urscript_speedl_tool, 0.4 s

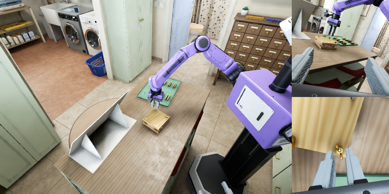R 60 775 762, 0 100 -1, -96 0 27, 22. L 265 706 221, -27 -6 96, 96 -13 26, 94. Base. Camera 868, 0 67 74, 100 1 0

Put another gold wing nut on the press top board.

speedl(in_tool([-0.204, 0.058, 0.007, 0.00, -0.01, -1.84]), a=5) # right
rq_move(194) # right
speedl(in_tool([0.000, 0.000, 0.000, 0.00, 0.00, 0.00]), a=5) # left
rq_move(0) # left
set_base([0.000, 0.000, 0.000])
